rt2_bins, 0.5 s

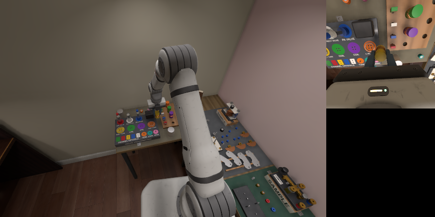R 597 117 850, 0 -1 -100, 12 -99 1, 30. Base. Camera 3 141 1528, 68 -8 -73, -11 -99 0

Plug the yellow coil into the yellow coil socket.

0 113 217 124 128 128 128 212 128 128 128
